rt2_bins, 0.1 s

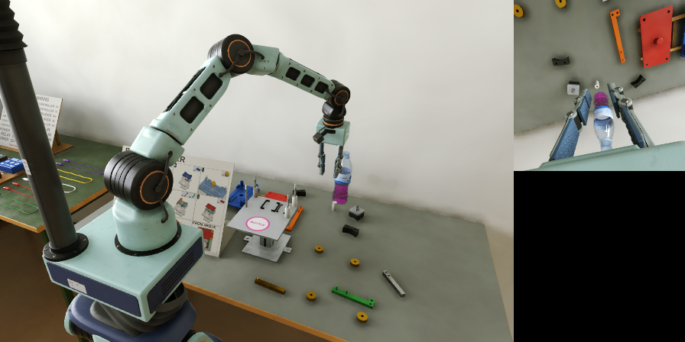R 606 -293 202, 17 0 -99, 6 100 1, 36. Base. Camera -459 -486 743, 81 35 -46, 40 -92 0

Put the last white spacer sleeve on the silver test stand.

0 140 124 113 127 125 124 188 128 128 128
